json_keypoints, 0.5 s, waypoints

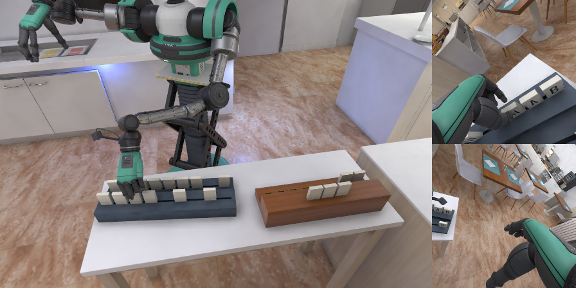R 462 -221 466, 0 0 -100, 100 0 0, 96, tips 15 -12 123, 21 106 124, 4 106 125, -13 107 122, -28 104 102. L 633 132 111, 1 1 -100, -91 -43 -1, 9, tips 15 -31 125, 15 -65 126, 6 -43 74, -10 -40 66, -21 -39 60. Base. Camera 985 608 731, -69 -33 -64, -40 92 -4
{"right": {"points": [462.2, -220.9, 586.2, 403.9, -221.0, 466.3, 519.9, -221.0, 466.0], "thumb": [14.9, -12.0, 123.1], "index": [21.1, 105.6, 124.2], "middle": [3.9, 106.3, 125.3], "ring": [-12.5, 106.7, 121.6], "little": [-28.2, 104.4, 102.2]}, "left": {"points": [632.5, 130.5, 230.9, 620.2, 125.6, 110.8, 646.2, 137.8, 111.0], "thumb": [14.7, -30.6, 124.7], "index": [15.0, -65.2, 125.9], "middle": [6.3, -43.4, 74.4], "ring": [-9.6, -40.5, 65.6], "little": [-21.4, -38.7, 59.5]}, "base": [0.0, 0.0, 0.000]}

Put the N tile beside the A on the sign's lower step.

{"right": {"points": [462.0, -220.5, 586.3, 403.7, -220.7, 466.5, 519.7, -220.6, 466.2]}, "left": {"points": [630.7, 129.8, 212.3, 622.6, 126.7, 92.2, 640.7, 135.2, 92.5], "thumb": [14.8, -38.3, 124.7], "index": [16.2, -57.5, 126.0], "middle": [6.2, -43.4, 74.8], "ring": [-9.7, -40.6, 65.6], "little": [-21.5, -39.1, 59.0]}, "base": [0.1, 0.0, 0.000]}
